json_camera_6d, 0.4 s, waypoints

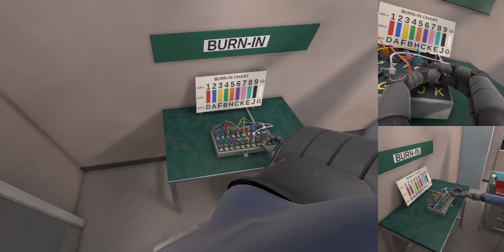R 505 69 1074, -8 -75 66, 98 -16 -6, 0, tips 0 -12 158, 15 1 158, -15 13 162. Base. Head -35 50. Camera 955, 0 -64 -77
{"arm": {"position": [0.505, 0.069, 1.074], "rotation": [-0.154, -0.643, -0.750, 0.985, -0.161, -0.064], "gripper": 0.000, "thumb": [0.000, -0.012, 0.158], "index": [0.015, 0.001, 0.158], "middle": [-0.015, 0.013, 0.162]}, "base": [0.000, 0.000, 0.000], "head": [-0.610, 0.874]}

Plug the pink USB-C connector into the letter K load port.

{"arm": {"position": [0.505, 0.069, 1.074], "rotation": [-0.154, -0.644, -0.750, 0.985, -0.161, -0.064], "gripper": 0.000, "thumb": [0.000, -0.006, 0.154], "index": [0.015, 0.000, 0.157], "middle": [-0.015, 0.004, 0.157]}, "base": [0.000, 0.000, 0.000], "head": [-0.607, 0.873]}
